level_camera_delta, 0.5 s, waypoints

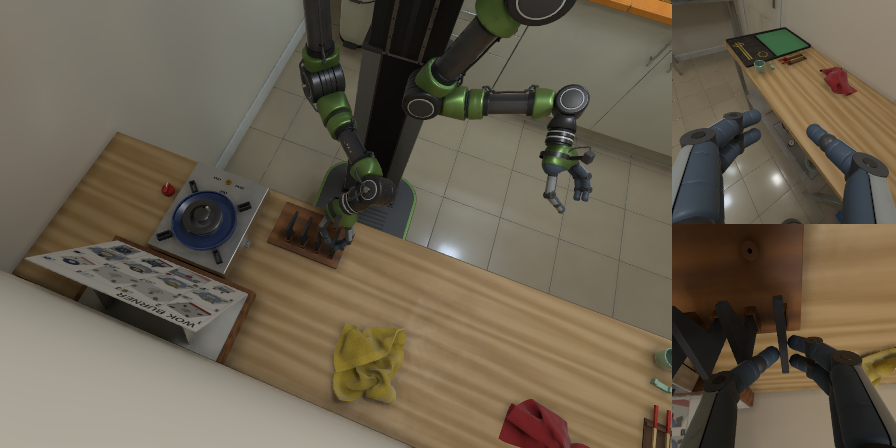R 41 1094 407, -15 91 -39, 93 0 -36, 9, tips 0 -14 145, 12 13 147, -12 13 147. L 623 881 446, 42 57 -70, -86 0 -51, 50, tips 0 34 145, 12 -33 147, -12 -33 147. Base. Camera 1190, 4 92 39, 100 -4 0

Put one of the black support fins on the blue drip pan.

R500500500500500500491t500519491i500483494m500485494 L500500500500500500501t500500500i500500499m500500499 B500500500
